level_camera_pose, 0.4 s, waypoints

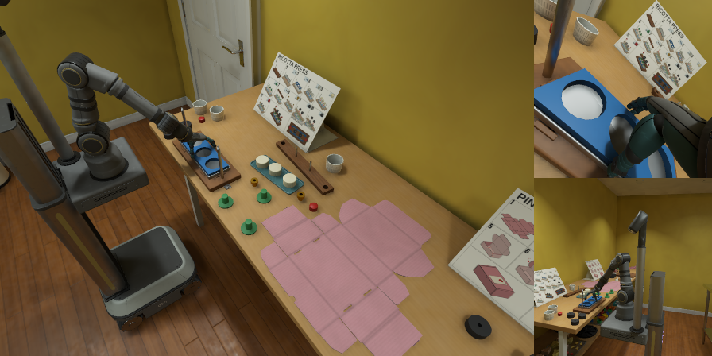R -281 852 1015, -2 100 1, 85 1 52, 81, tips -2 -1 103, 18 101 97, 3 98 103. Base. Camera 1780, 0 71 71, 100 0 0
R430713504498600501585501552081t500500500i500500500m500500500 B500500500

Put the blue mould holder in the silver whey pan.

R431705517498600501583501556081t505488497i500509493m500507494
